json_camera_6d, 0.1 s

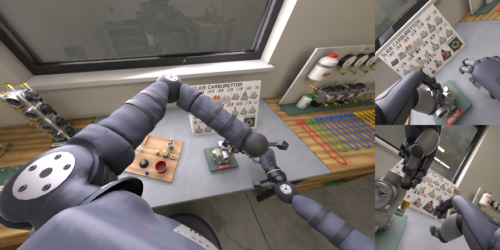R 317 128 637, -16 -5 99, 5 -100 -4, 23, tips 15 28 124, 24 66 125, 6 66 126, -10 40 66, -21 39 60. L 215 107 572, 3 66 75, -5 75 -66, 10, tips 15 -33 124, 24 -57 126, 6 -60 125, -10 -43 56, -22 -41 51. Base. Head 32 48. Camera 632, 0 -67 -74
{"right": {"position": [0.317, 0.128, 0.637], "rotation": [-0.985, -0.046, -0.163, 0.053, -0.998, -0.041], "gripper": 0.023, "thumb": [0.015, 0.028, 0.124], "index": [0.024, 0.066, 0.125], "middle": [0.006, 0.066, 0.126], "ring": [-0.010, 0.040, 0.066], "little": [-0.021, 0.039, 0.060]}, "left": {"position": [0.215, 0.107, 0.572], "rotation": [0.998, 0.020, -0.053, -0.050, 0.748, -0.662], "gripper": 0.010, "thumb": [0.015, -0.033, 0.124], "index": [0.024, -0.057, 0.126], "middle": [0.006, -0.060, 0.125], "ring": [-0.010, -0.043, 0.056], "little": [-0.022, -0.041, 0.051]}, "base": [0.000, 0.000, 0.000], "head": [0.566, 0.838]}

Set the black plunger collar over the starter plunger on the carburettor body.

{"right": {"position": [0.317, 0.128, 0.637], "rotation": [-0.986, -0.046, -0.163, 0.053, -0.998, -0.041], "gripper": 0.023, "thumb": [0.014, 0.028, 0.124], "index": [0.023, 0.066, 0.125], "middle": [0.005, 0.066, 0.126], "ring": [-0.010, 0.040, 0.066], "little": [-0.022, 0.039, 0.060]}, "left": {"position": [0.215, 0.111, 0.576], "rotation": [0.998, 0.023, -0.063, -0.059, 0.748, -0.661], "gripper": 0.000, "thumb": [0.017, -0.046, 0.120], "index": [0.022, -0.050, 0.124], "middle": [0.006, -0.054, 0.122], "ring": [-0.010, -0.042, 0.056], "little": [-0.021, -0.041, 0.051]}, "base": [0.000, 0.000, 0.000], "head": [0.565, 0.838]}
